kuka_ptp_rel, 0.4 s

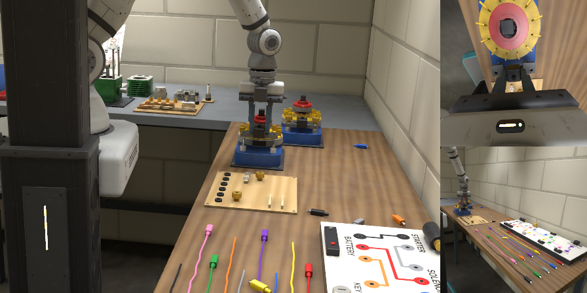R joints 65 31 116 -1 32 -57, 255 -427 100, 0 0 -100, -14 -99 0, 29. Torso joints 548. Base. Camera -1195 -299 473, 96 -2 -28, -1 -100 4

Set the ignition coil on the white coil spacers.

PTP_REL {A1 -0.01, A2 1.20, A3 0.04, A4 -0.02, A5 -1.24, A6 0.03}
GRIP(18.2)
